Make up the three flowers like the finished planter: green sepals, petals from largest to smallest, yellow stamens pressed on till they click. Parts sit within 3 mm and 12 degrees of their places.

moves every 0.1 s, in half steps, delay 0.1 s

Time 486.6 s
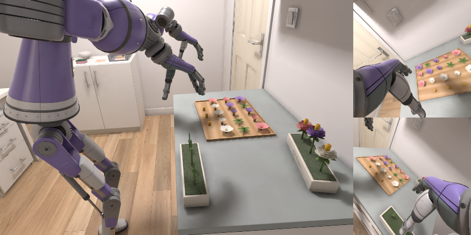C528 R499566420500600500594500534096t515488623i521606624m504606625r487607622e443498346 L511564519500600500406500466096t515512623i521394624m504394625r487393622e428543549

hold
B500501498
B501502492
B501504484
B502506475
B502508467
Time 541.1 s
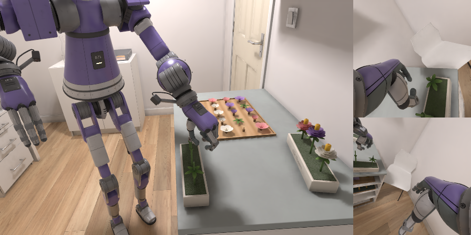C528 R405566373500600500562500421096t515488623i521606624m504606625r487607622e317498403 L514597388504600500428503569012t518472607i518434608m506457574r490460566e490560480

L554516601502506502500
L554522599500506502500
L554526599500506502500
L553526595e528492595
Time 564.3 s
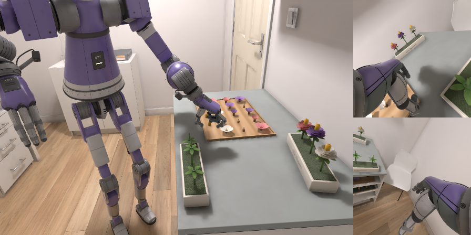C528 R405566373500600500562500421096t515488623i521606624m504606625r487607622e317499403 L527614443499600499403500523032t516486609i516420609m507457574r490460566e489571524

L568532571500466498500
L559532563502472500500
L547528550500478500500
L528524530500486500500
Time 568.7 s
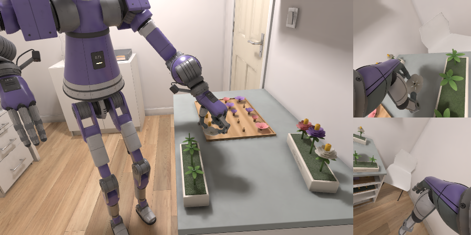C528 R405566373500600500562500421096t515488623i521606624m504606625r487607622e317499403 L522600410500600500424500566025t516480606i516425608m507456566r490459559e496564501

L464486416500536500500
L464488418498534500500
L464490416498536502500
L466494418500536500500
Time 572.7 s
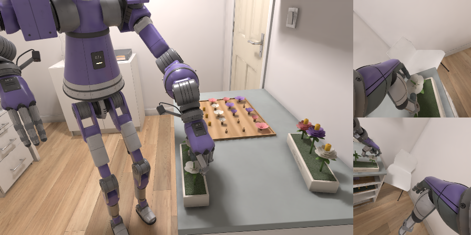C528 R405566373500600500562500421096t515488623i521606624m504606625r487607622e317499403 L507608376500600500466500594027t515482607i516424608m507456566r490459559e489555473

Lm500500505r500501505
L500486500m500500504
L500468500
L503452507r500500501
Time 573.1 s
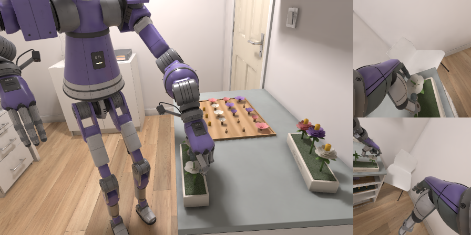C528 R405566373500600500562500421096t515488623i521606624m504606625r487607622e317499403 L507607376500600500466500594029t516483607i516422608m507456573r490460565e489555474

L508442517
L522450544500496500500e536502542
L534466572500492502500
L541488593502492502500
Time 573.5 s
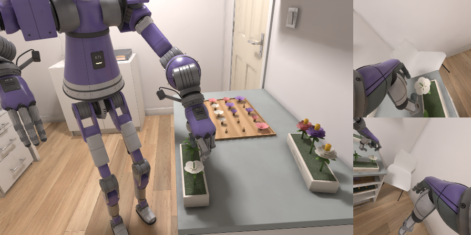C528 R405566373500600500562500421096t515488623i521606624m504606625r487607622e317499403 L509596381501600499465501594029t516483607i516422608m507457574r490460566e494555478

L544502600502490500500t500502501i499499501
L543514602502490500500t500503502i499498502
L544518600500490500500
L545520602500492500500
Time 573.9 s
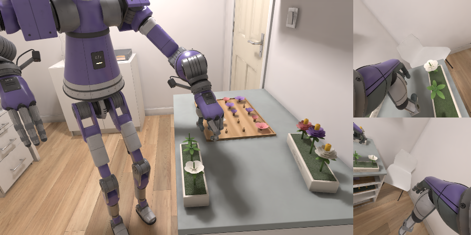C528 R405566373500600500562500421096t515488623i521606624m504606625r487607622e317499403 L518595401500600500458500591031t516485608i516421609m507457574r490460566e501559497

L545520602500492500500
L542518597502490502500
L542520597502490502500
L544520600500490500500
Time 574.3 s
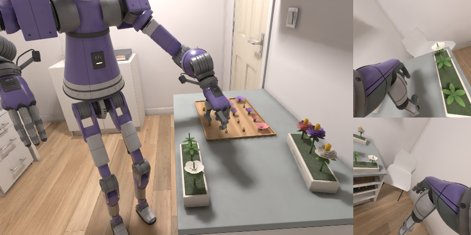C528 R405566373500600500562500421096t515488623i521606624m504606625r487607622e317499403 L528599422500600499452501588033t516486609i515420610m507457574r490460566e504560517

L544520598500490500500e509472590
L546520600502490500500
L544520600502492500500
L544520600500492500500
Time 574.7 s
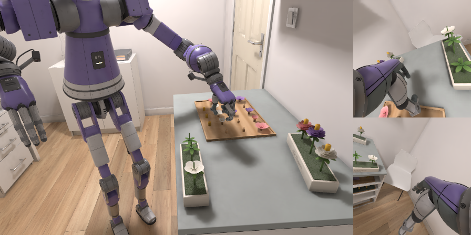C528 R405566373500600500562500421096t515488623i521606624m504606625r487607622e317499403 L537603443500600500446500584033t516486609i515420610m507457574r490460566e506554537

L544518600500490500500
L543518602500490500500
L544520600500490500500
L544520598500490500500
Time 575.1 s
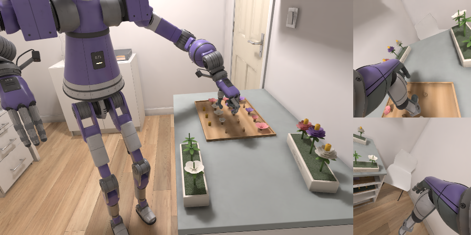C528 R405566373500600500562500421096t515488623i521606624m504606625r487607622e317499403 L547607464500600499440500580033t516486609i515420610m507457574r490460566e506544553

L546520600502490500500
L544520600502492500500
L542520599500492500500
L544520600500490500500
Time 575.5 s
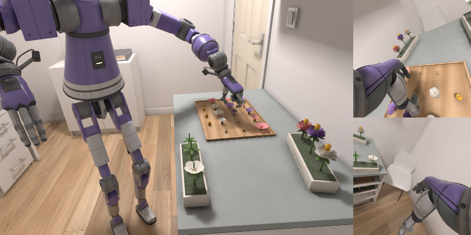C528 R405566373500600500562500421096t515488623i521606624m504606625r487607622e317499403 L556612485500600500435500576033t516486609i515420610m507457574r490460566e506532563

L544520598500490500500
L539518591502492500500
L538516585502492500500
L540516585502490500500e493504509
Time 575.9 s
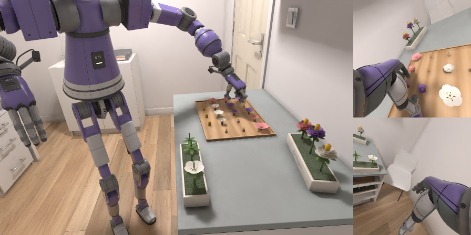C528 R405566373500600500562500421096t515488623i521606624m504606625r487607622e317499403 L565616506500600499430500572033t516486609i515420610m507457574r490460566e509521565

Re502494500 L543518591500490500500e464548525
L540520601500490500500
L543518602500492498500
L539522591500492500500
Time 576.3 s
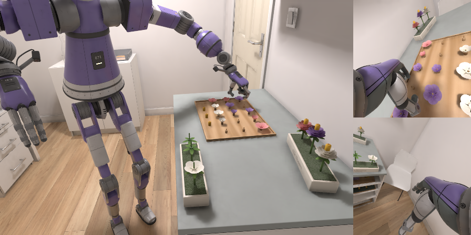C528 R405566373500600500562500421096t515488623i521606624m504606625r487607622e317498403 L574619525500600500425500567033t516486609i515420610m507457574r490460566e503528568

L531526573500494500500
L523524552502496498500
L512518528502498498500
L504512513
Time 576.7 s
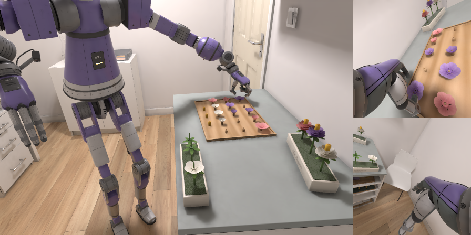C528 R405566373500600500562500421096t515488623i521606624m504606625r487607622e317498403 L581624541500600499422500563033t516486609i515420610m507457574r490460566e500540565

L501506504
L502502500
hold
hold
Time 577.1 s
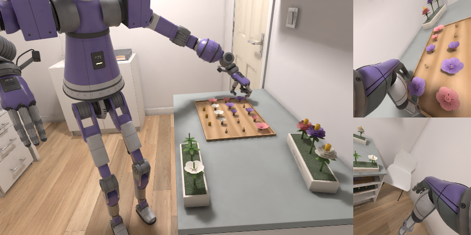C528 R405566373500600500562500421096t515488623i521606624m504606625r487607622e317498403 L581625542500600500422500563033t516486609i515420610m507457574r490460566e500542563

hold
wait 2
L500510500500498500500
L502520502
L500522500
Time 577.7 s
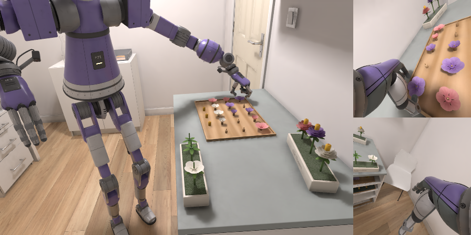C528 R405566373500600500562500421096t515488623i521606624m504606625r487607622e317498403 L581627542500600500422500562033t516486609i515420610m507457574r490460566e500542563

L500514498
L500508500
hold
L500500500
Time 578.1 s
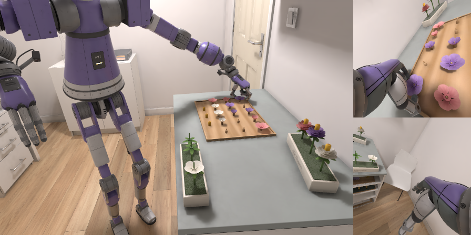C528 R405566373500600500562500421096t515488623i521606624m504606625r487607622e317498403 L581630542500600500422500562033t516486609i515420610m507457574r490460566e500545560

Lt500497498i500503498
Lt500495498i501505498
hold
Lt500497499i500504499
Li500502499
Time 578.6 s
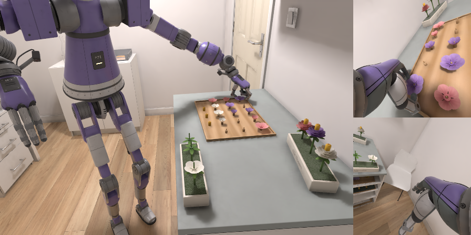C528 R405566373500600500562500421096t515488623i521606624m504606625r487607622e317498403 L581630543500600500422500562027t516483607i516424608m507457574r490460566e500545560

Lt501497500i501503499m500500497r500500497
L500498500
L500488500t501497499i501504499m500500497r500500497
L498476498m500500497r500500497
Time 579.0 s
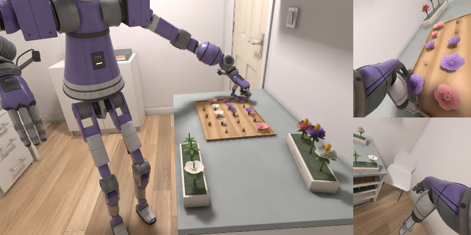C528 R405566373500600500562500421096t515488623i521606624m504606625r487607622e317498403 L581629543500600500422500562026t516482607i517425607m507457571r490460564e500545560

L492462483500506500500t501496499m500500497
L482454461500514500500t500497499m500500497r500499498
L467458434500524500500r500499498e501448533
L456466415500530500500m500499498e509454522
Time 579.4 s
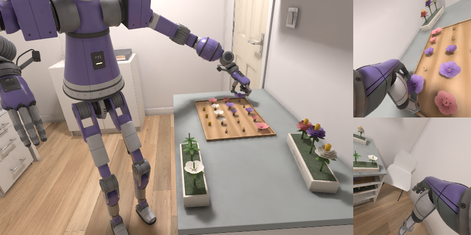C528 R405566373500600500562500421096t515488623i521606624m504606625r487607622e317498403 L580622539500600500425500566025t517481607i517426607m507456568r490460561e500538566

L451474406500534502500r500499499e511466510
L448480401500534502500e512472502
L450480400498534500500e517480492
L450480400498536500500e518486487
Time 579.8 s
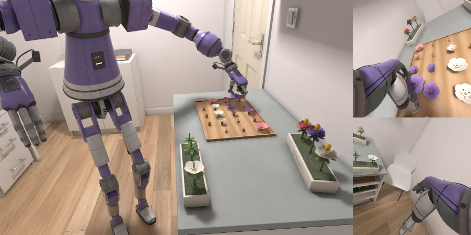C528 R405567373500600500562500421096t515488623i521606624m504606625r487607622e317498403 L571617522500600501440499580025t516481606i517426607m507456566r490459559e502530569

L452482402500536502500e519494481
L452482402500534502500e520502477
L452480402498534500500e518512474
L450482402498534500500
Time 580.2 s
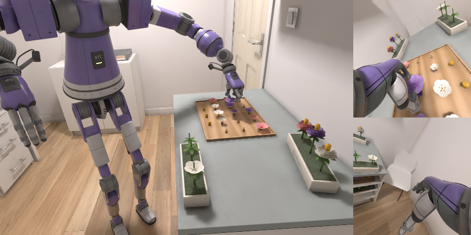C528 R405566373500600500562500421096t515488623i521606624m504606625r487607622e317498403 L560613501500600501462499592025t516481606i517426607m507455566r490458559e506528565

L450482402498536500500
L450480400500536500500
L450482402500534502500
L450480400500534502500
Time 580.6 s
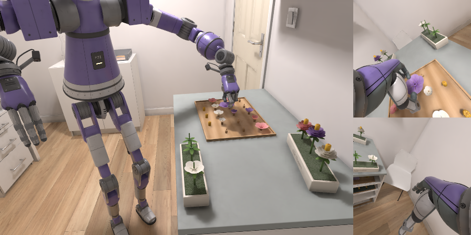C528 R405566373500600500562500421096t515488623i521606624m504606625r487607622e317499403 L548609478500600500490500599025t516481606i517426607m507455566r490458559e509534558

L452482402500534500500
L450480400498534500500
L450482402498534500500
L450482402500534500500
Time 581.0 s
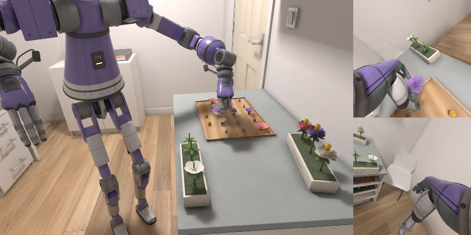C528 R405566373500600500562500421096t515488623i521606624m504606625r487607622e317499403 L538605457500600500515500599025t516481606i517426607m507455566r490458559e511544544

L452482402500536500500
L452480402500534500500
L452482404500534500500
L448482401500534500500
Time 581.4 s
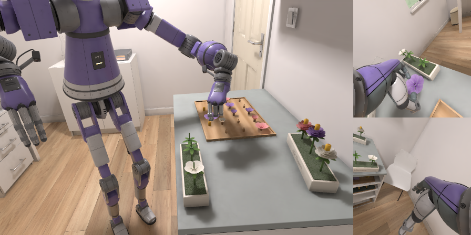C528 R405566373500600500562500421096t515488623i521606624m504606625r487607622e317499403 L528601438500600500537500593025t516481606i517426607m507455566r490458559e512550525

L448480399500534502500
L450480400500534500500
L450482402498536500500
L451484406498534500500
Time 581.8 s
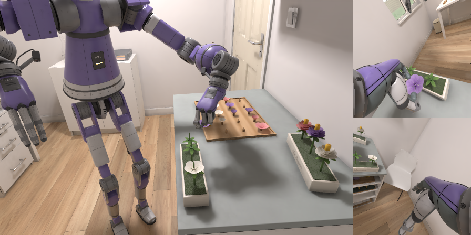C528 R405566373500600500562500421096t515488623i521606624m504606625r487607622e317499403 L516597415500600500562500579025t516481606i517426607m507455566r490458559e510550501

L459492421500528500500
L467498436500522500500
L481506463500512500500
L493508481498506498500
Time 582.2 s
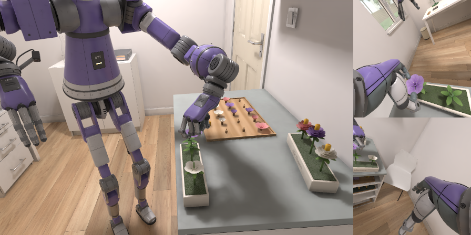C528 R405566373500600500562500421096t515488623i521606624m504606625r487607622e317499403 L507595398499600500577500564025t516481606i517425607m507455566r490458559e504544479

L499508494
L498502498500500500500
hold
hold
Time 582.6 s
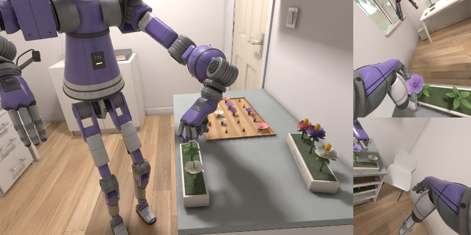C528 R405566373500600500562500421096t515488623i521606624m504606625r487607622e317499403 L506596395500600500579500561025t516481606i517425607m507455566r490458559e502543475

hold
L502502502
hold
L500500500
hold
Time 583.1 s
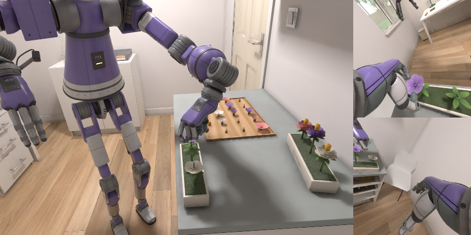C528 R405566373500600500562500421096t515488623i521606624m504606625r487607622e317499403 L506596395500600500579500562025t516481606i517425607m507455566r490458559e502543475

hold
L500502500
L498504502500500502500
L497508504
L500510502
L500510500
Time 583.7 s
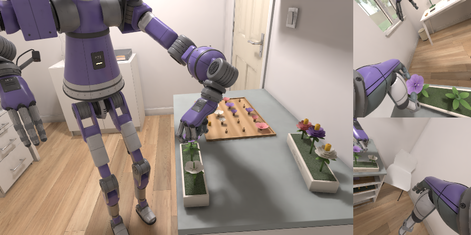C528 R405566373500600500562500421096t515488623i521606624m504606625r487607622e317499403 L506597396499600500579501562025t516481606i517425607m507455566r490458559e502544475

L498510500
L500512500
L500512500
L500512500
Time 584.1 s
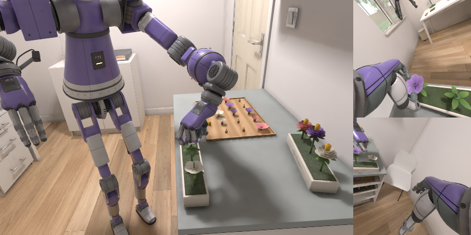C528 R405566373500600500562500421096t515488623i521606624m504606625r487607622e317499403 L506599396499600500579501562025t516481606i517426607m507455566r490458559e501544475

L500512500
L500512500
L500512498
L500510498
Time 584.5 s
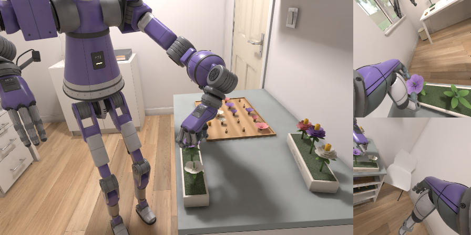C528 R405566373500600500562500421096t515488623i521606624m504606625r487607622e317499403 L506601396499600500579501562025t516481606i517426607m507455566r490458559e500545475

L500510500
hold
L500504500
hold
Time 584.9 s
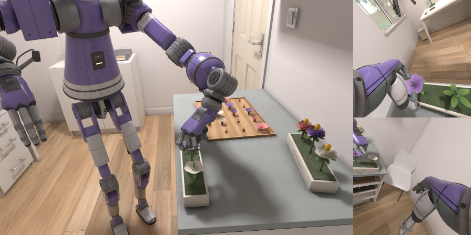C528 R405566373500600500562500421096t515488623i521606624m504606625r487607622e317499403 L506604396499600500579501562025t516481606i517426607m507455566r490458559e500545474

hold
Li500503500
Lt500499500i500501500
Lt500501500i500499500
hold
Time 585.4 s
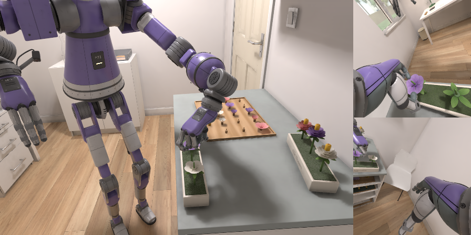C528 R405566373500600500562500421096t515488623i521606624m504606625r487607622e317499403 L506604395499600500579501562025t516481607i517425608m507455566r490458559e500545474

Lt499502500i500498499
Lt500502500i500498500m500500502r500501502
Lm500501505r500501504
L502488502500498500500t500501500i499499500m500500505r500501505
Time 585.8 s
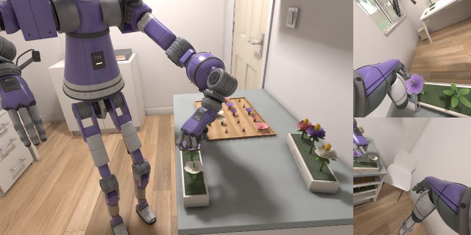C528 R405566373500600500562500421096t515488623i521606624m504606625r487607622e317499403 L506604395499600500579501562028t516483607i517423607m507456567r490459560e500545474

L503472505500496500500m500501505r500501504
L514470514500488500500r500500503
L527480524500478500500m500500502
L538494532500470500500m500500501r500500501e528512557
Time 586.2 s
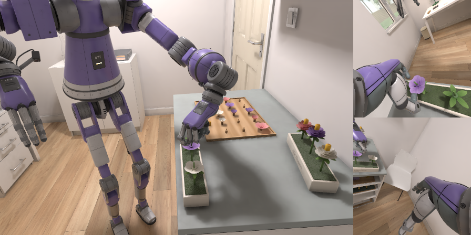C528 R405566373500600500562500421096t515488623i521606624m504606625r487607622e317499403 L508599397499600500575501567029t516483607i516423607m507457573r490460565e502546478

L541500536500464502500t500502501i500498501
L543508539500464502500t499503502i499498502
L544512541502462500500
L545514539500462500500
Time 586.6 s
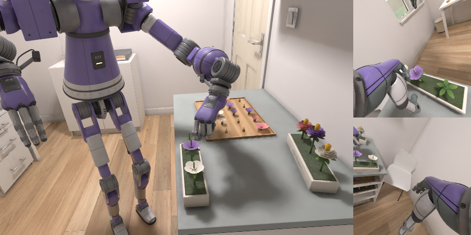C528 R405566373500600500562500421096t515488623i521606624m504606625r487607622e317499403 L517600405499600500555501583032t516486608i516421609m507457574r490460566e507549490

L545514539500462500500
L544516541500462500500
L545514539500464500500
L545516539500464500500
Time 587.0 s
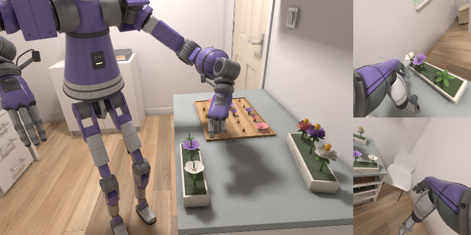C528 R405566373500600500562500421096t515488623i521606624m504606625r487607622e317499403 L526603414499600500530501595033t515486609i515421609m507457574r490460566e509552502

L545516539500462500500
L544516541500462500500
L543514539500464498500
L545516539500462498500
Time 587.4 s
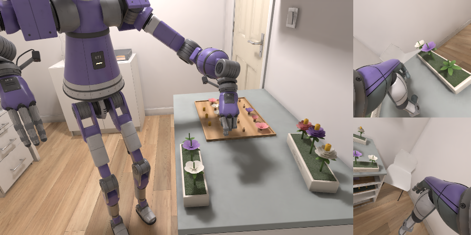C528 R405566373500600500562500421096t515488623i521606624m504606625r487607622e317499403 L536606422499600499503501600033t515486609i515421609m507457574r490460566e510553512

L545516539500462500500
L545516539500462500500
L545516539500462500500
L543516539500462500500
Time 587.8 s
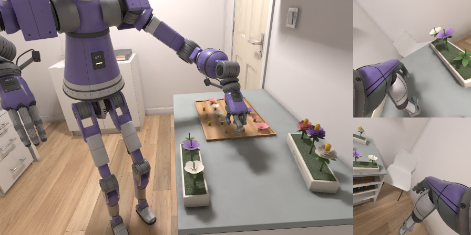C528 R405566373500600500562500421096t515488623i521606624m504606625r487607622e317499403 L544609429499600499478500598033t515486609i515421609m507457574r490460566e509554520

L544514541500462500500
L544514541502462498500
L545516539502462498500
L543516537500464500500
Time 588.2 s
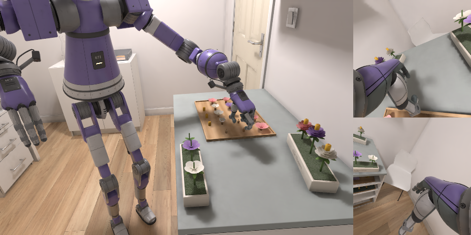C528 R405566373500600500562500421096t515488623i521606624m504606625r487607622e317499403 L554612438499600499452500588033t515486609i515421609m507457574r490460566e508555524

L543516539500464500500
L543514539500464498500
L544516541500462498500
L543516539500462500500e498502498
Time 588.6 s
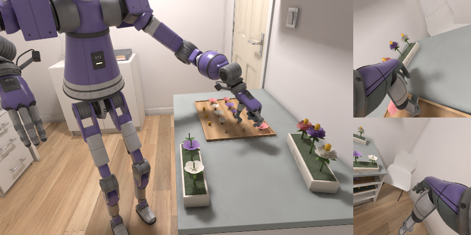C528 R405566373500600500562500421096t515488623i521606624m504606625r487607622e317499403 L563615446499600499430500572033t515486609i515421609m507457574r490460566e507556526

L545516539502462500500
L545514539502462498500
L543516539500464500500
L545516539500464500500
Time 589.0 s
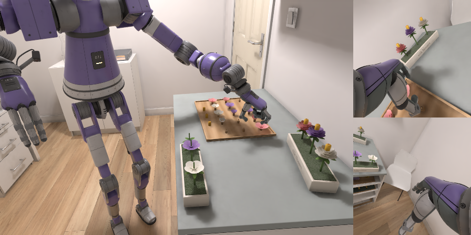C528 R405566373500600500562500421096t515488623i521606624m504606625r487607622e317499403 L573618454499600500413500550033t515486609i515421609m507457574r490460566e506557525

L545518539500462498500
L538520532502468498500
L530520527502474500500
L520516517500484500500
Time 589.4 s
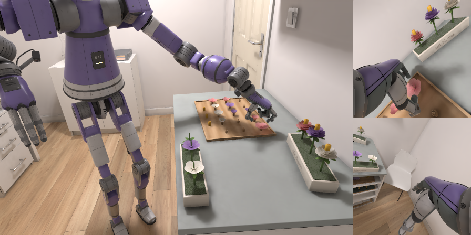C528 R405566373500600500562500421096t515488623i521606624m504606625r487607622e317499403 L582623463499600500403499523033t515486609i515421609m507457574r490460566e506558521

L509514509500492498500
L504510503500496498500
hold
L500500500
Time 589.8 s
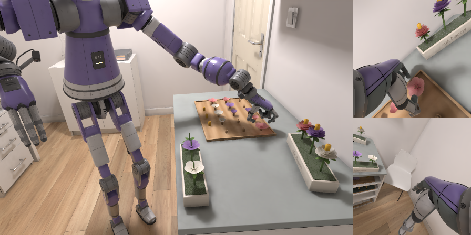C528 R405566373500600500562500421096t515488623i521606624m504606625r487607622e317499403 L584625464500600499401500517033t515486609i515421609m507457574r490460566e506558518

hold
hold
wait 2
L503512505
L505522507
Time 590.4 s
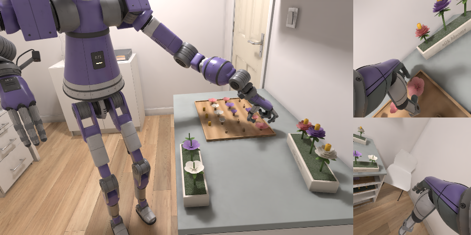C528 R405566373500600500562500421096t515488623i521606624m504606625r487607622e317499403 L584625465500600500401500517033t515486609i515421609m507457574r490460566e506558518

L501520504
L500514500
L500508498
hold
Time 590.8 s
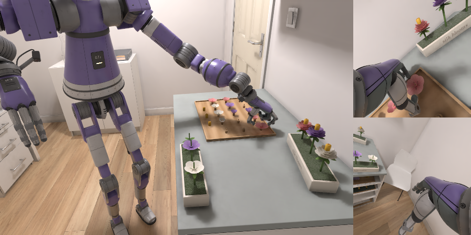C528 R405566373500600500562500421096t515488623i521606624m504606625r487607622e317499403 L585629466500600500401500517033t515486609i515421609m507457574r490460566e506558516

hold
Lt501497498i501503498
Lt501495498i501505499
Lt501495498i501504499
Lt501496499i501505500
